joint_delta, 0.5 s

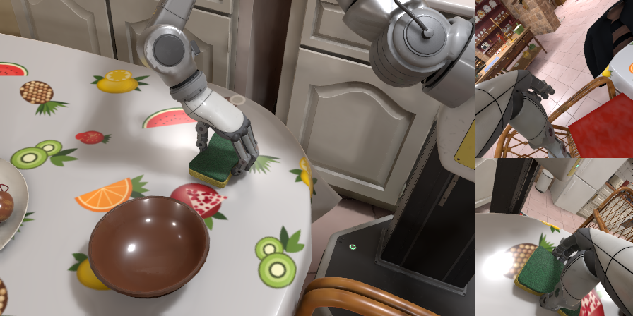R joints 56 133 -104 119 -33 61 52, 224 -491 18, 0 0 -100, 1 100 0, 60, tips 12 10 134, 25 86 135, 6 86 135, -11 84 132. L joints 113 36 -66 73 -101 93 -120, 641 -42 329, 0 0 -100, -100 0 0, 104, tips 9 10 133, 25 -112 135, 6 -113 135, -11 -113 131. Torso joints 511. Camera 803 -258 633, -67 -24 -70, -39 92 6

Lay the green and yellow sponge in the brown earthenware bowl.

R501429566448512512562485t500505500i500498500m500499500r500498500 L500501500501500500500500
